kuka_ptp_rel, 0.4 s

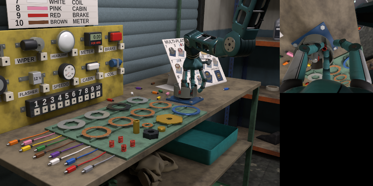R joints 25 11 86 -23 -70 -144, 419 -207 61, -10 4 -99, -49 87 9, 26, tips 0 -16 153, 27 15 152, -15 9 155. Torso joints 845. Base. Camera -205 1055 414, 57 -78 -26, -80 -60 1

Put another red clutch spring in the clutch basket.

PTP_REL {A1 -0.08, A2 -0.17, A3 0.79, A4 0.05, A5 -0.59, A6 -0.18}
GRIP(11.3)
